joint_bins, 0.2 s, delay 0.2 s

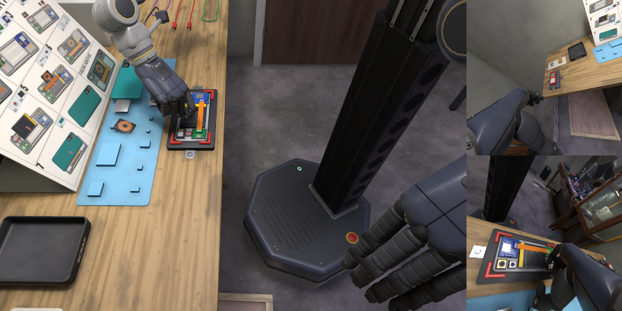R joints 45 81 -101 86 115 -70 -91, 436 -138 890, 13 -2 -99, -53 84 -9, 26, tips 17 19 106, 16 77 108, 7 44 74, -10 40 66, -21 39 60. L joints -95 -66 145 125 80 -114 19, 334 358 1117, 0 0 -100, -100 0 0, 96, tips 15 12 123, 21 -106 124, 4 -106 125, -13 -107 122, -28 -104 102. Torso joints 588. Base. Camera 536 389 1420, -26 -53 -81, -89 45 -1

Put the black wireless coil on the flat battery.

140 132 120 140 108 172 180 65 128 128 128 128 128 128 128 128 128 128 128 128 128 128 128 127 127 128 127 129 128 129 255 128 128 128 128 128 128 128 128 128 128 128 128 128 128 128 127 128 128 128
